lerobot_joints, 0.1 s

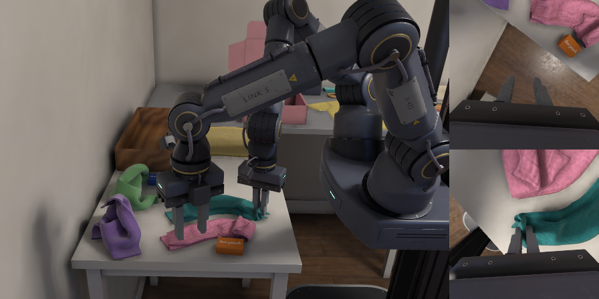R joints -31 59 11 101 -38 41 8, 364 78 789, -3 1 -100, 90 -44 -3, 7. L joints 15 35 6 81 -26 63 -59, 527 336 910, 0 0 -100, -88 -48 0, 35. Torso joints 481. Base. Camera 489 971 1371, -3 -91 -42, -100 2 3
{"right_j1.pos": -30.5, "right_j2.pos": 58.8, "right_j3.pos": 11.5, "right_j4.pos": 101.0, "right_j5.pos": -38.3, "right_j6.pos": 41.3, "right_j7.pos": 7.6, "right_grip.pos": 7, "left_j1.pos": 15.1, "left_j2.pos": 34.6, "left_j3.pos": 6.4, "left_j4.pos": 81.2, "left_j5.pos": -26.5, "left_j6.pos": 63.0, "left_j7.pos": -59.5, "left_grip.pos": 32, "t1.pos": 480.7, "forward.pos": 0.0, "left.pos": 0.0, "turn_left.pos": 0.0}

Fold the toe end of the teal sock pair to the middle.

{"right_j1.pos": -26.2, "right_j2.pos": 58.2, "right_j3.pos": 15.1, "right_j4.pos": 99.0, "right_j5.pos": -35.7, "right_j6.pos": 45.2, "right_j7.pos": 1.5, "right_grip.pos": 7, "left_j1.pos": 15.1, "left_j2.pos": 34.6, "left_j3.pos": 6.4, "left_j4.pos": 81.3, "left_j5.pos": -26.5, "left_j6.pos": 63.0, "left_j7.pos": -59.5, "left_grip.pos": 32, "t1.pos": 480.7, "forward.pos": -0.2, "left.pos": -0.2, "turn_left.pos": 0.0}
